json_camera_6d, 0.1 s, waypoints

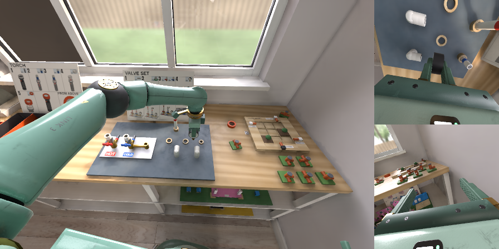R 553 399 397, 37 -61 70, 93 29 -24, 110. L 33 40 649, 0 69 72, 5 -72 69, 21. Camera 594, 0 -70 -71
{"right": {"position": [0.553, 0.399, 0.397], "rotation": [0.058, -0.734, -0.677, 0.927, 0.292, -0.236], "gripper": 0.110}, "left": {"position": [0.033, 0.040, 0.649], "rotation": [-0.999, -0.039, 0.035, 0.052, -0.721, 0.691], "gripper": 0.021}}

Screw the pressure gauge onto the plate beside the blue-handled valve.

{"right": {"position": [0.553, 0.399, 0.397], "rotation": [0.058, -0.734, -0.676, 0.927, 0.292, -0.237], "gripper": 0.110}, "left": {"position": [-0.017, 0.037, 0.636], "rotation": [-0.999, -0.041, 0.033, 0.052, -0.715, 0.697], "gripper": 0.012}}
